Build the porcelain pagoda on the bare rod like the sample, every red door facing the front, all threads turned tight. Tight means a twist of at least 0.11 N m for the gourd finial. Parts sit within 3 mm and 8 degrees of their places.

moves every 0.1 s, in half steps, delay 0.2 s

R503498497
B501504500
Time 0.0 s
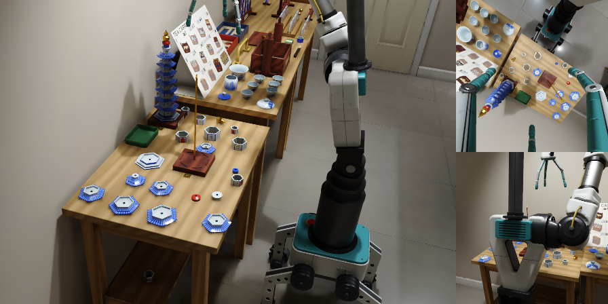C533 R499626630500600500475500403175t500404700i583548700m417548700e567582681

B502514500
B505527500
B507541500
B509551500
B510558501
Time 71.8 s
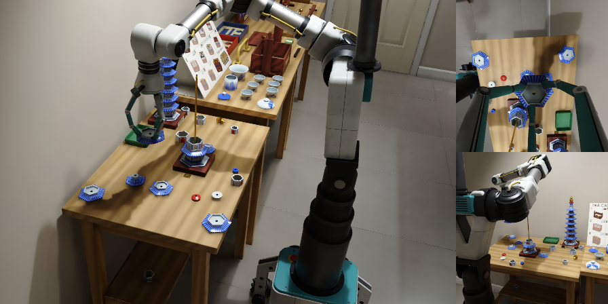C533 R457680556499600501441499581049t500476698i529514700m469518700e518595622

R544372552501538499500e559430541
R544372552501536499500e559434535
R544374552501536499500e559442535
R547380555501536499500e561446538
R558404566500530500500e565456554
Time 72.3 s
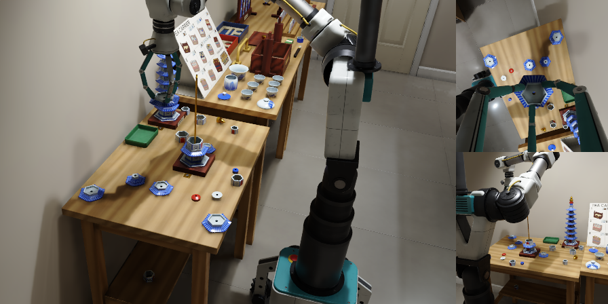C533 R465657567500600501462499592049t500476698i529514700m469518700e530580630

R568436579500522500500i486498497e571470571
R574472589501514499500e572488584
R574496589e569500586
R565510576
R553512558
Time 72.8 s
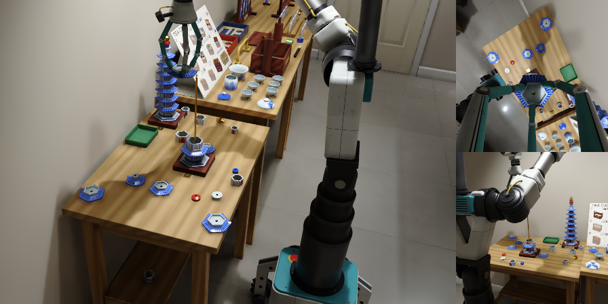C533 R478645583500600501476499597049t500476698i528515700m469518700e545574644

R533508535
hold
hold
hold
hold
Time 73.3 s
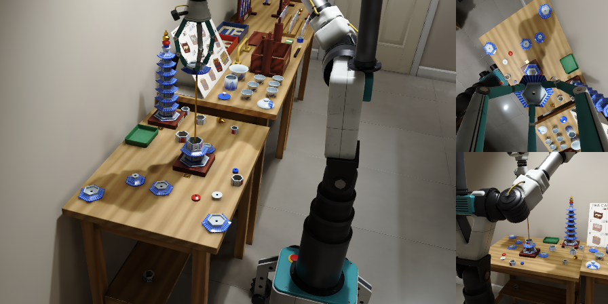C533 R485647591500600501477499597049t500476698i528515700m469518700e551575652

hold
hold
R502498496
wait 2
R504510496501500501500
R506522497504500504500
R506536497
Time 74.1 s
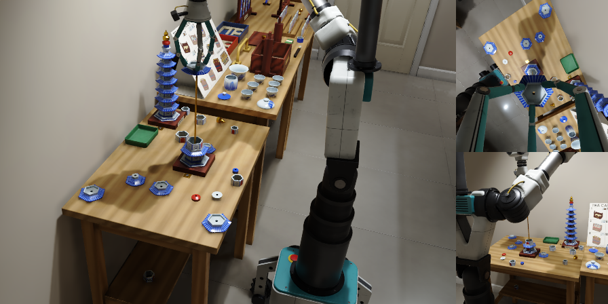C533 R485648591500600501477499597049t500476698i528515700m469518700e551575652

R503548497506500503500t501502500
R500570494509500497500
R499592490514500495500i486497497e461520482
R499610490516500493500e451522472
R497616489516500493500e447526468
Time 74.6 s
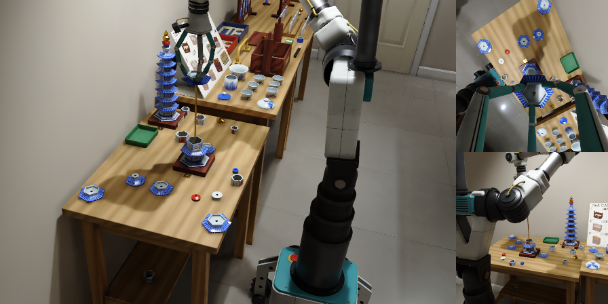C533 R485662591501600508477493597049t500476698i528515699m469518700e548578652

R499622490514500495500i486496497
R500628492511500495500
R502636493m515495497
R502640493e452560493
R502640496e455564496
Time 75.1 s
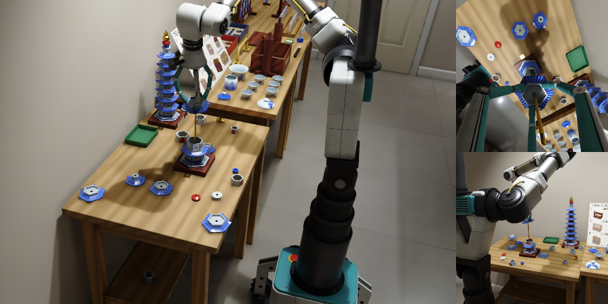C533 R485685590505599516476485596049t500476698i527515699m468519699e536585646

R500634494i487497497e458562493
R503608494i487496497
R503576494
R502542496m516494497
Ri491497498m512495498
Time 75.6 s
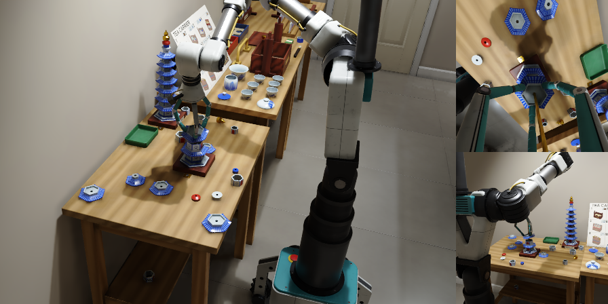C533 R485711590505598516476485596049t500477698i527516699m468520699e528596644

Rt500501500i497499500m504498500
R502500496t500499500i501500500m499500500
R502498496t500498500i501500500m499500500
Rt500497500i501501500m499500500
Rt500497500i502501500m499500500
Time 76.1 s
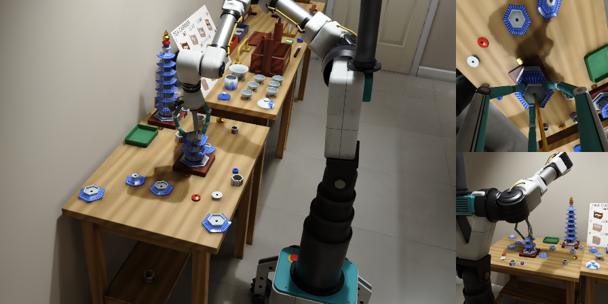C533 R484713590505599516476485596053t500476698i528517700m465521700e527598644

Rt500492500i504502499m496502499
Rt500488501i505502500
Rt500490501i504502500m498501500
Rm501499500
Rt500498500m502498500
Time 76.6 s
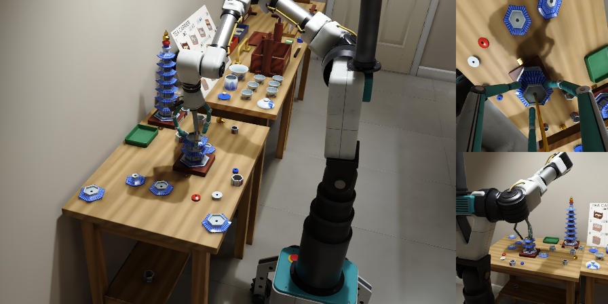C533 R484713590505599516476486596068t500463699i533519699m461523699e528597644

Rm503497500
Rt500499500m503498500
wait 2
R498476483
R491456464t500503500i498498500m502499500
R476440434t500505500i496497500m504498500
R459442414t500505500m504498500
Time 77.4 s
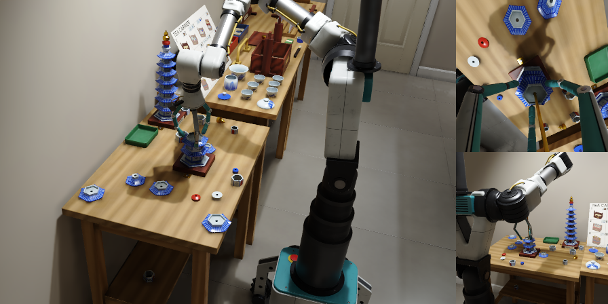C533 R484711589505599516476486596067t500461699i534520699m465520699e527596643

R428468428499502496500t500504500i496498500m504497500
R399500458497504494500i496498500e455538441
R384526503495506491500t500507499i491495498m509495498e457556458
R383536540495506491500t500501500i498499500m502499500
R406532579493506493500t500498501i503502501m499501501
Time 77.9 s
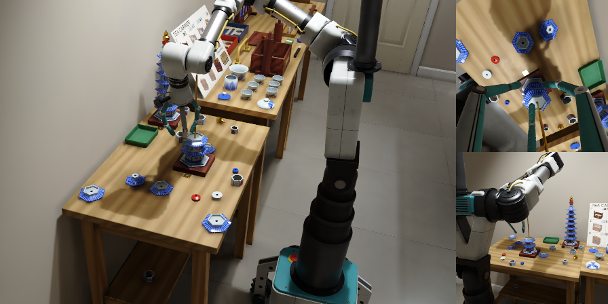C533 R469705577508599515478487597049t500469699i526515699m473515699e519599631

R434524608493506493500i504503501
R468516628495506491500t500499500
R494514636495504491500e527526571
R517516636495504491500e535518577
R534522634495506491500e542518582
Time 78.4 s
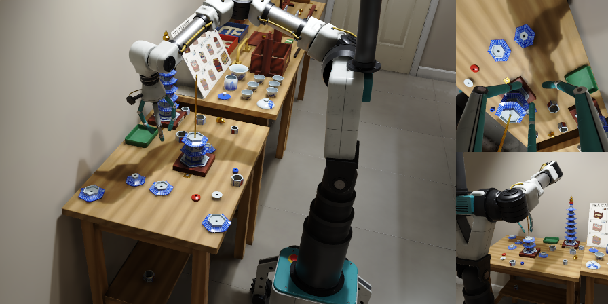C533 R456711595515598510481493598052t500467700i528517700m472516700e519609638

R545528628496506493500e546522583
R557536623497506491500e546522577
R557546612497504491500
R552554597497504491500
R538558569
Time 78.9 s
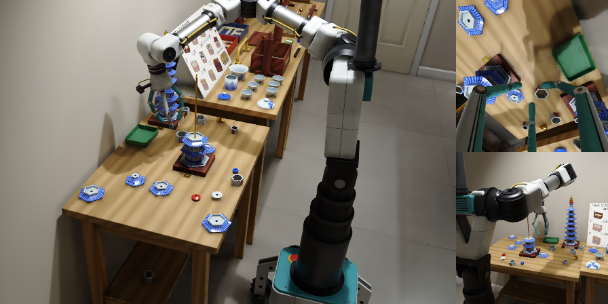C533 R464716622521598505484498599052t500468700i528517700m472516700e529612654

R525556540
R514540517
hold
R503506500500500500500
hold
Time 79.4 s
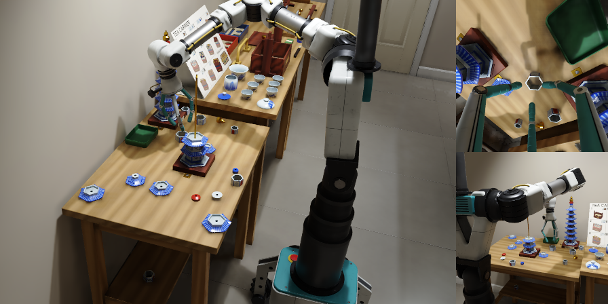C533 R471727634524597504486500599052t500468700i528517700m472516700e532618660

hold
hold
R500522497
R501548499500502500500e487530493
R501560499e486534491
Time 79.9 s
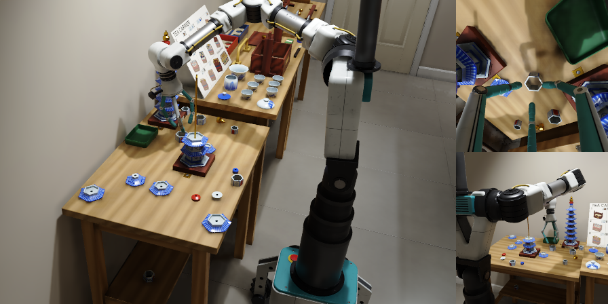C533 R471728634524597504486500599052t500468700i528517700m472516700e532619660

R501552499e486532491
R503532497e493522496
Re497510497
hold
Rt500503500i498498500m503498500
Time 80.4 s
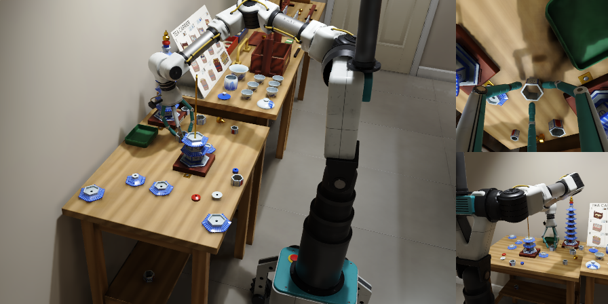C533 R471738634524597503486500599052t500468700i528517700m472516700e530623658

Rt500505500i496497500m505497500
R501498499t500505500i496497500m505497500
Rt500505500i495498500m505497500
Rt500502499i497499499m503498499
Rt500506498i492496497m508495497
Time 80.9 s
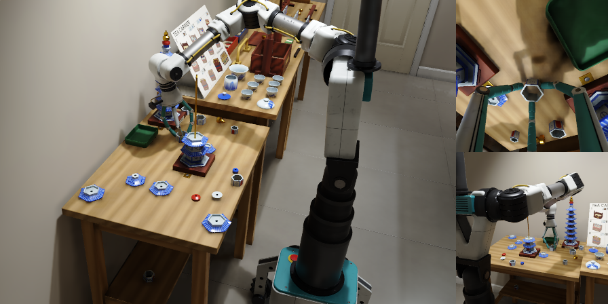C533 R471738634524597503486500599044t500472700i525514700m476514700e530623658

Rt500510497i487492496m514492495
Rt500511497i486491496m515492495
hold
Rm514492496
Rt500510498
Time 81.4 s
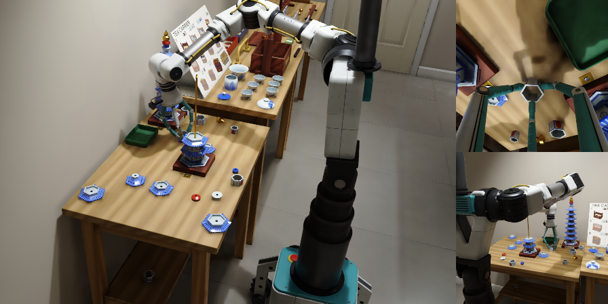C533 R471738634524597503486500599041t500474699i524514699m477513699e530623658

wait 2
R500478497
R502456496
R503424494499496501500
R504400490499490501500
R509378483499478501500e524442510
R512368472500466503500e525430506
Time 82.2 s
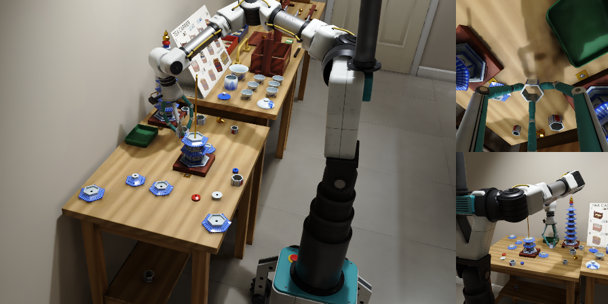C533 R471726633523597503483501599041t500474699i524514699m477513699e532618660

R515362464498456504500e525426501
R518358458498448504500
R516356457499446501500
R518356455499444501500
R518356455500444500500e521438488
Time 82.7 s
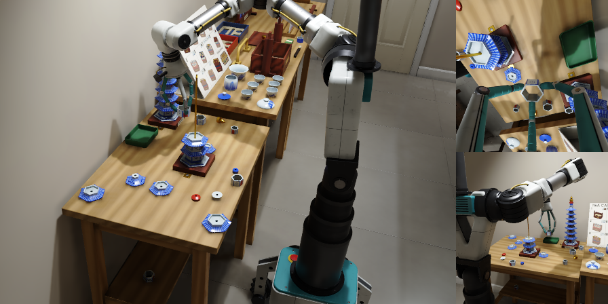C533 R473701627519598509456500590041t500474699i524514699m477513699e538604661

R519356454501444501500e522438485
R518356455503444500500e519438479
R519358454501444499500e517442478
R518356455503444497500e515446475
R519358454503444497500e513446471
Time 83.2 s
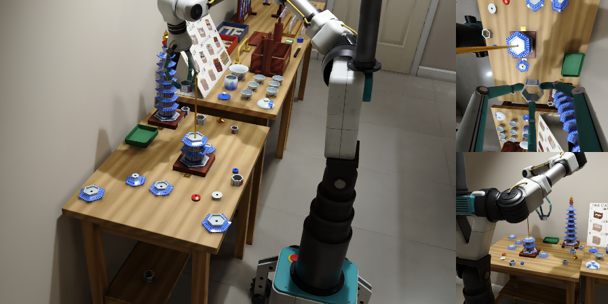C533 R476670618512598516422500562041t500474699i524514699m477513699e543590657

R522364445504446496500
R525380434504450496500
R533418413504462496500i485493496m513491496
R537458400504474499500
R536490402501486499500e485478459
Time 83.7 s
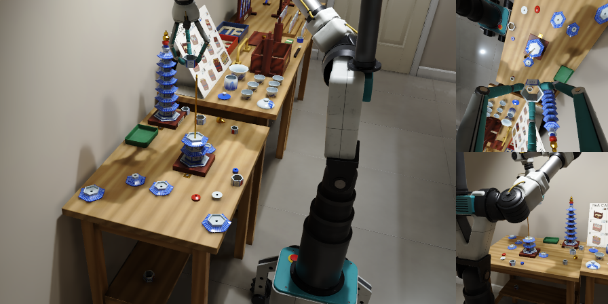C533 R481646605508597522405500532041t500474699i524514699m477513699e545580650

R530506419e487484466
R519506448
R510504473
R504500490500500500500i486491496m514492496
hold
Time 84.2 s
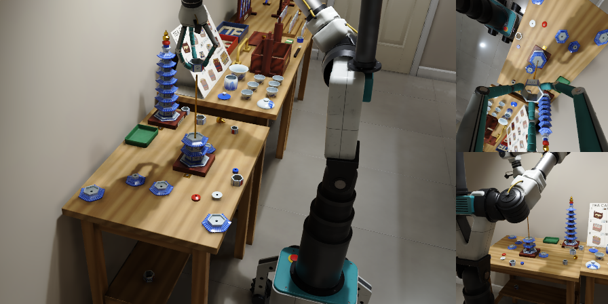C533 R485647593507597523404500528041t500474699i524514699m477513699e542576643

hold
R503512497
R506530497497498500500
R504562499
R503588497
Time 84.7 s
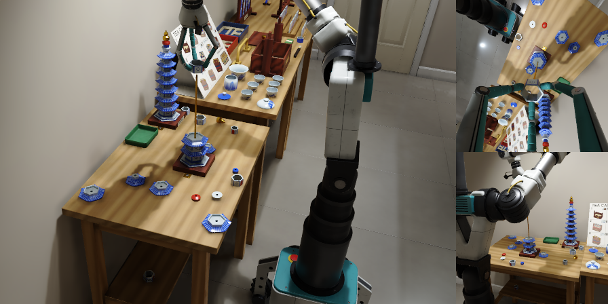C533 R485649593507597523404500528041t500473699i524514699m477513699e542577644

R501610499e477542516
R502622496
R503628497
R503630497
R503632497
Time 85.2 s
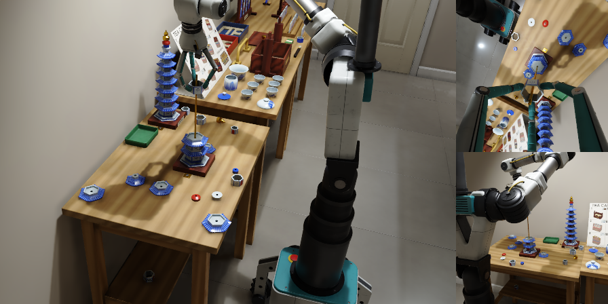C533 R485673593507597522404501527041t500473699i524514699m477513699e537585647

R503632497e466560505
R503630497e466558499
R503624497
R503604497
R503580497
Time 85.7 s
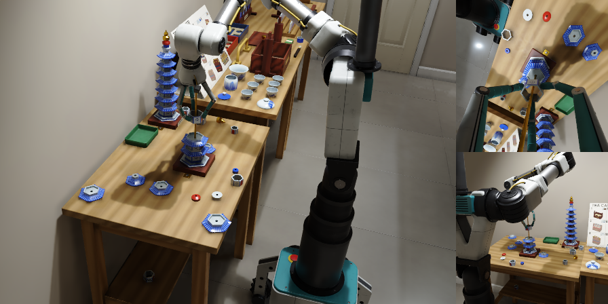C533 R485697593507597523404501527041t500473699i524514699m477513699e530597647

R503554497
R502534496
R502518496
R500508497t500508498i490493497m511494497
Rt500503499i496498499m504498499
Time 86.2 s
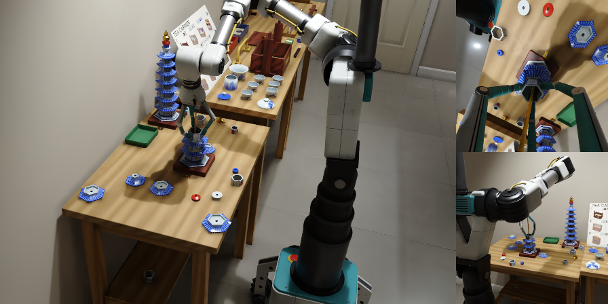C533 R485710593507597522404501527041t500473699i524514699m477513699e527603647

Rt500499500i501500500m499500500
R501500499t500499500i501501500m499501500
Rt500498500i502501500m499501500
Rt500498500i503502501m499501500
Rm499501500
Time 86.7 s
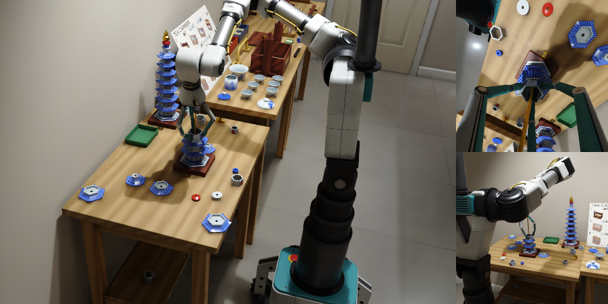C533 R485710593507597522404500527045t500471699i524514698m475514699e527604647

Ri504502501
hold
Ri505502501
Rt500499500i501500500m499501500
Ri499500500
Ri499500500m499501500
hold
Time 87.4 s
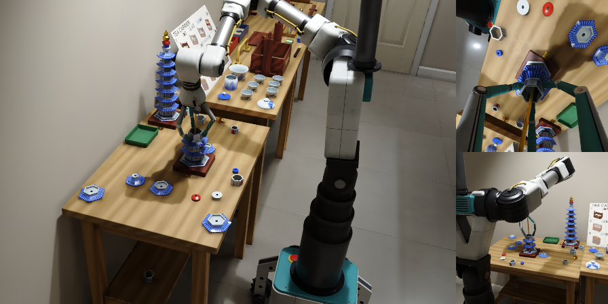C533 R485710593507597522404500527051t500469699i528516699m473516699e527604647

hold
R502474493
R498452483t500496500i503502500m497502500
R490434455t500491500i507504500m492504500
R482434423t500491500i507504500e477470442
R484456394499492499500m495503500e465478423
R493484380494482497500
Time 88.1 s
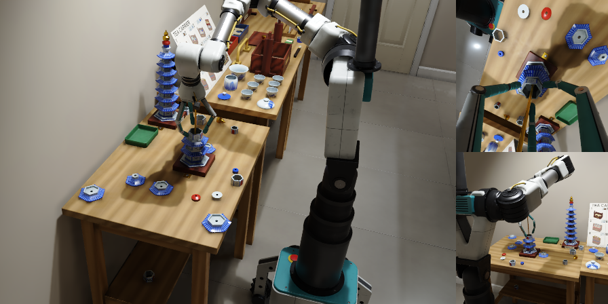C533 R484702587506597522404500527066t500460699i534519699m466519699e526600643

R510518377492470497500
R525542382487460495500
R541554383487454495500
R551552382485452495500e467538448
R555546381486452497500
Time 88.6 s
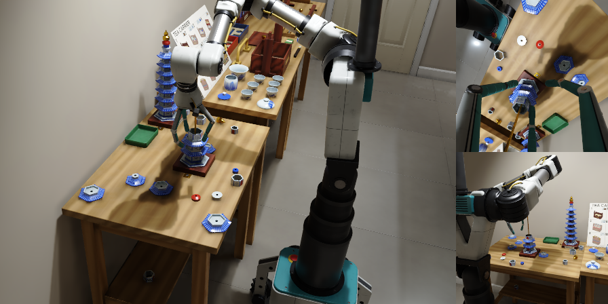C533 R484704566505598519401503510069t500459699i535520699m465521699e517603629

R559540380486452497500
R562538380486452500500
R563534378486452500500
R565532380486452500500
R563534381486452500500e480532427
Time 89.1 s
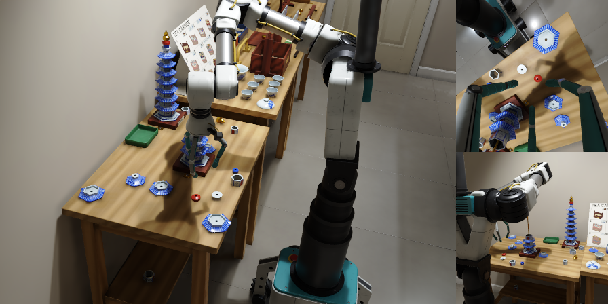C533 R495713541502599511403505476069t500459699i535520699m465521699e511610616

R559542388487454501500e482540426
R552548401490460501500e485542429
R540556429493472501500e488542447
R525554457494484500500
R513538479496492501500
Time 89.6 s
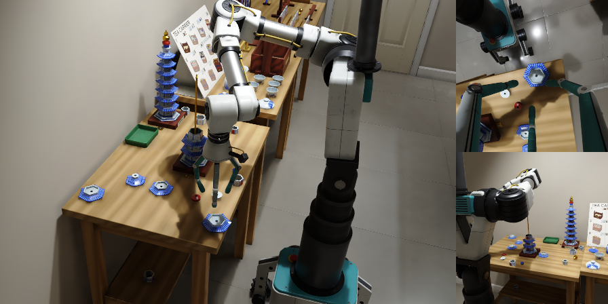C533 R507723516500600503417501445069t500459699i535520699m465521699e507617600

R506520492
hold
hold
hold
hold
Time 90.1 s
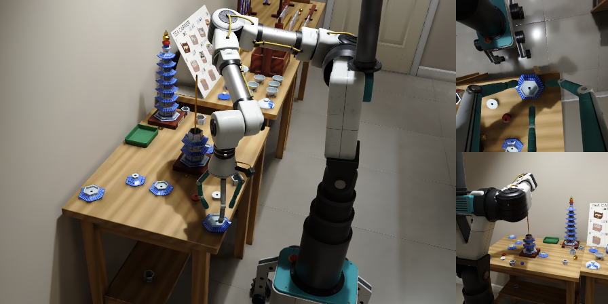C533 R508728514499600501419499442069t500459699i535520699m465521699e507620598

hold
hold
R500500500
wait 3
R501524501
R500548506501502499500
R500560506
R500554503
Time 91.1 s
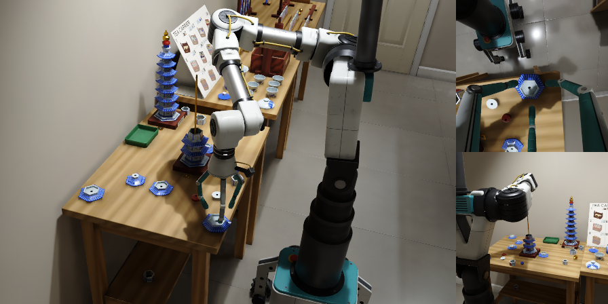C533 R508730514499600501419499442069t500459699i535520699m465521699e506622598

R501536499
hold
R501506499
Rt500502500i498499500m502499500
Rt500508500i493496500m507496500
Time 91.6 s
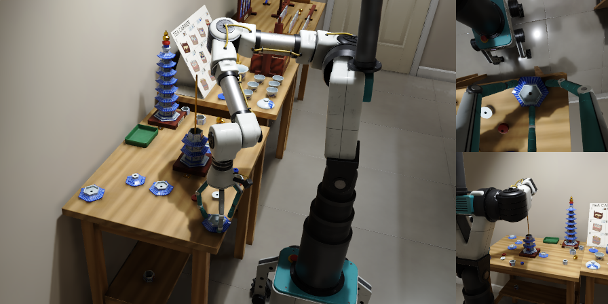C533 R508739515500600501418500443069t500459699i535520699m465521699e506627598

Rt500511500i490494500m510494500
Rt500511500i490494500m510494500
Rt500511500i490494500m498501500
Rt500498500i490494500
Rt500500499i499500500m503498500
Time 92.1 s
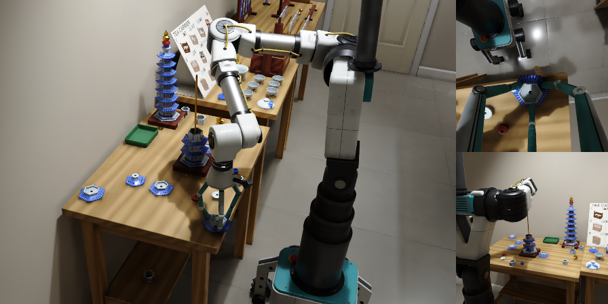C533 R508739515500600501418500443047t500470699i524514699m473516700e506627598

Rt500505499i496497498m510494499
Rt500510498i492495496m515491497
Ri489494496m512492497
hold
Ri490495497
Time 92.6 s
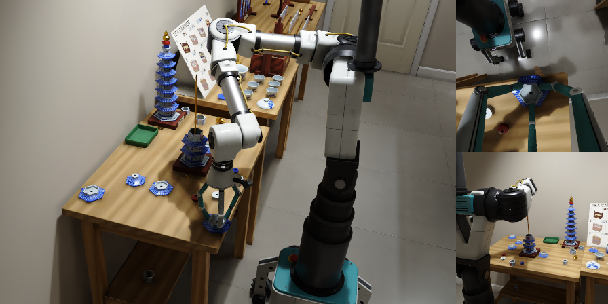C533 R508739515500600501418500443044t500471699i521512699m472517700e506627598

hold
hold
R501480499
R501460499
R498428504500502500500
R497404511500506500500e508442528
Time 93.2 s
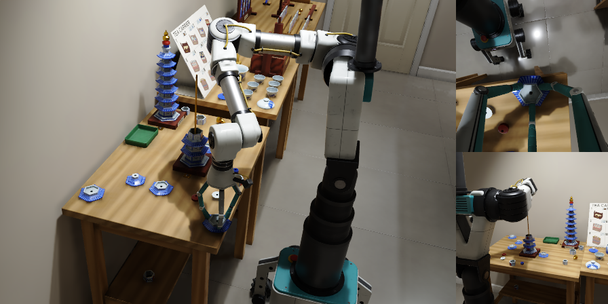C533 R508735515500600501418500443044t500471699i520512699m472517700e506626598

R491388528500514500500e513428546
R488382545500522500500e519426560
R483378560500530500500e525426576
R480378569500534500500e531428581
R479378573500536500500e536430584
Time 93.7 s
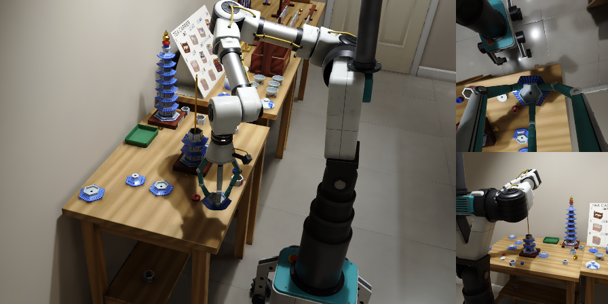C533 R506715522499600501412500452044t500471699i520512699m472517700e509612608

R477380574501536499500i491495498m512493497e541432580
R477378574501538499500
R477378574501538499500
R477378574501538499500
R477378574500536500500
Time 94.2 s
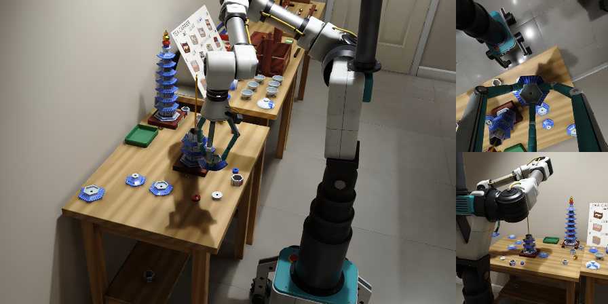C533 R501691537500600501403500476044t500472699i521512699m472517700e518598625

R477380574501536501500e557446562
R477380574503536500500e558446555
R477378574503538500500e557450548
R477378574501536499500e558454547
R477380574500536500500
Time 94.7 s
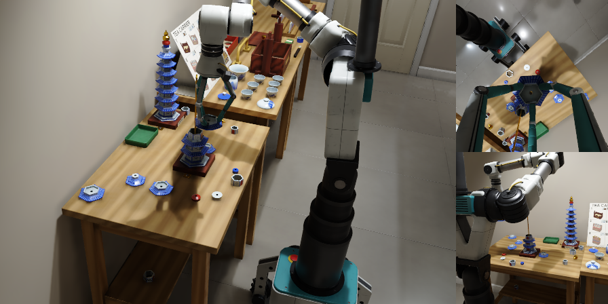C533 R496666553500600501400500502044t500472699i521512699m472517700e529587638

R476386579500536500500i490496497
R473410590500530500500
R468440603501522499500
R465474611501514499500
R467498610e531526559
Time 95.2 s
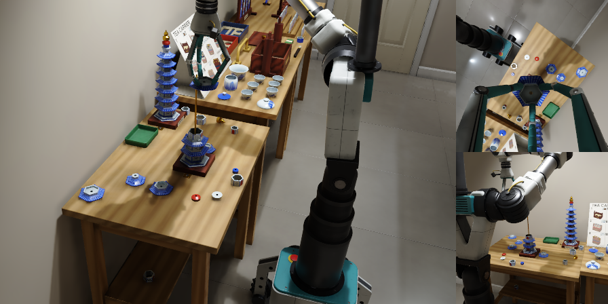C533 R490646571500600500403500525044t500472699i520512699m472517700e540582647

R471510594
R477512574
R488508545
hold
hold
